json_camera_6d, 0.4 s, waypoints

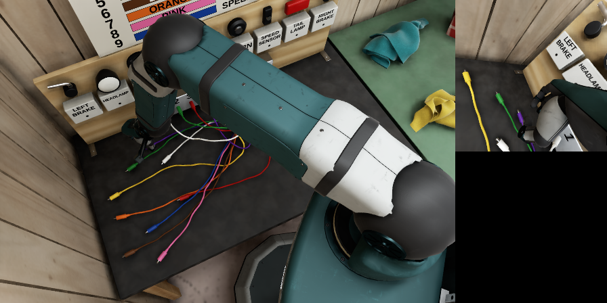R -248 -22 1017, 12 43 90, -83 -46 33, 12, tips 18 28 107, 18 66 108, 6 43 75. Base. Camera 990, -4 -44 -90
{"arm": {"position": [-0.248, -0.022, 1.017], "rotation": [-0.548, 0.780, -0.302, -0.828, -0.456, 0.327], "gripper": 0.012, "thumb": [0.018, 0.028, 0.107], "index": [0.018, 0.066, 0.108], "middle": [0.006, 0.043, 0.075]}, "base": [0.000, 0.000, 0.000]}

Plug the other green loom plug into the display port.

{"arm": {"position": [-0.269, 0.007, 1.028], "rotation": [-0.779, 0.450, -0.438, -0.608, -0.714, 0.348], "gripper": 0.012, "thumb": [0.018, 0.028, 0.107], "index": [0.017, 0.067, 0.108], "middle": [0.006, 0.043, 0.075]}, "base": [0.000, 0.000, 0.000]}
